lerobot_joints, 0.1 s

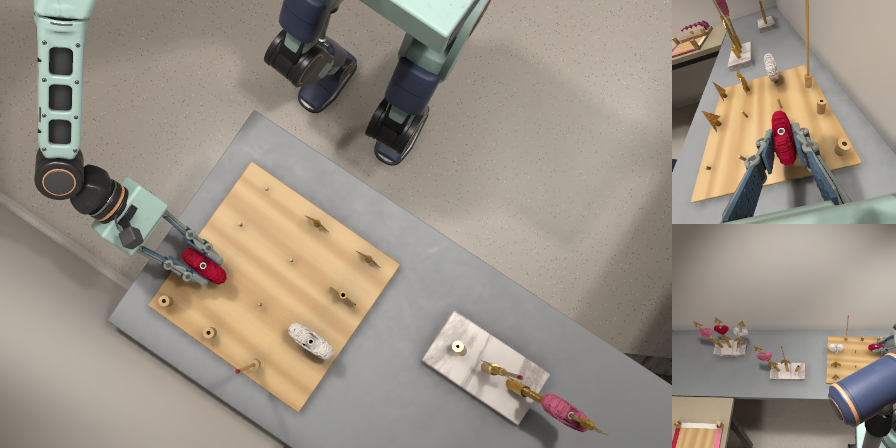R joints 46 79 45 80 0 52 65, 564 36 831, 0 77 -64, 100 0 0, 28. Torso joints 410. Base. Camera 516 261 2158, -10 -6 -99, -57 82 0
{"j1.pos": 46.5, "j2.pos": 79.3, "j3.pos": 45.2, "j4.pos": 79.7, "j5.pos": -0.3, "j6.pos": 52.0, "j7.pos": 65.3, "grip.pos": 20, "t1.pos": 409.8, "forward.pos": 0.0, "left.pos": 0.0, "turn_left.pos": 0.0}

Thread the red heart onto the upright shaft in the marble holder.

{"j1.pos": 47.2, "j2.pos": 75.3, "j3.pos": 46.1, "j4.pos": 82.3, "j5.pos": 1.0, "j6.pos": 52.8, "j7.pos": 66.7, "grip.pos": 16, "t1.pos": 410.0, "forward.pos": 0.0, "left.pos": 0.0, "turn_left.pos": 0.0}
